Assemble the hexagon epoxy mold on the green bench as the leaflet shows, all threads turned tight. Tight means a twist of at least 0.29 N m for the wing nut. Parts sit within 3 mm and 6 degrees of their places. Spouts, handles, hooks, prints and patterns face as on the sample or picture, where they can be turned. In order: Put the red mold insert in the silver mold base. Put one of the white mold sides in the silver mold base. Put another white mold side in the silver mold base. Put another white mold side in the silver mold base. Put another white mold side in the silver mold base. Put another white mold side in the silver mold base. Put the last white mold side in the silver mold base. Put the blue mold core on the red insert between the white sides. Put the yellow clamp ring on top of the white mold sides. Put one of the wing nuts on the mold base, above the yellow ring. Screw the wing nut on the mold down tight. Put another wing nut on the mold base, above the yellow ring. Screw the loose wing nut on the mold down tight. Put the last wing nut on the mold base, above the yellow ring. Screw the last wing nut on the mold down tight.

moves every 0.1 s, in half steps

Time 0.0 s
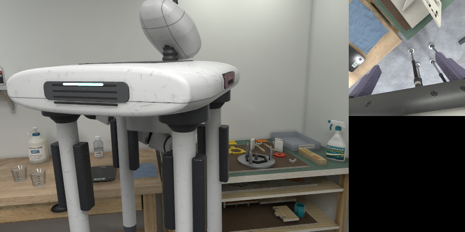C511 R489569561499600501594501466110e422533505

hold
B500499502
B501498507
B502495515
B503492523
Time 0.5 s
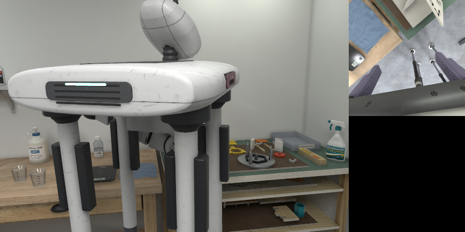C511 R488569562499600501595501468110e421533504

B505489530
B506486537
B507484544
B507482552
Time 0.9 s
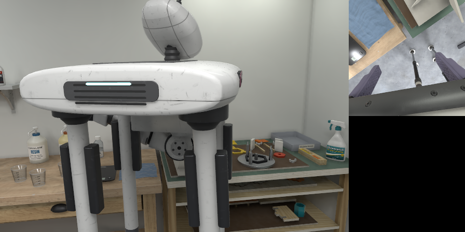C511 R480569562499600500597501477110e420533498

B509480558
B510478564
B511476568
B512475573
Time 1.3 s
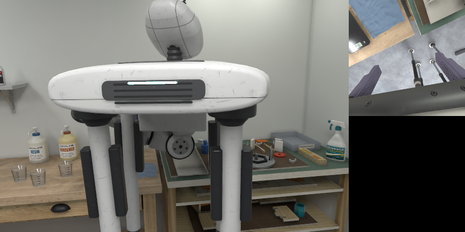C511 R467569560499600500600501494110e419533487

B513473577
B513472581
B513471584
B514470587
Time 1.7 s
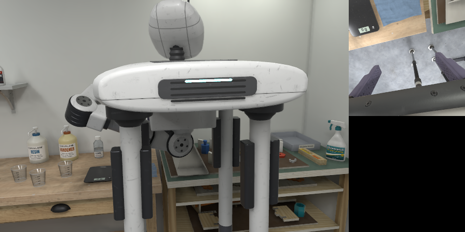C511 R451569555499600500599501516110e420533473

B515470588
B515469589
B515470589
B514469588
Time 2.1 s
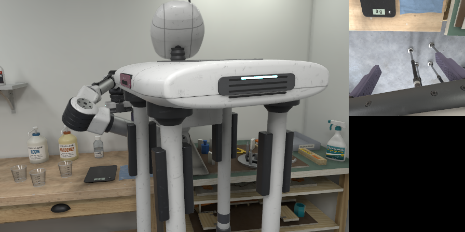C511 R435569546499600500592501540110e425533458

B514470587
B514470585
B514472583
B513473579
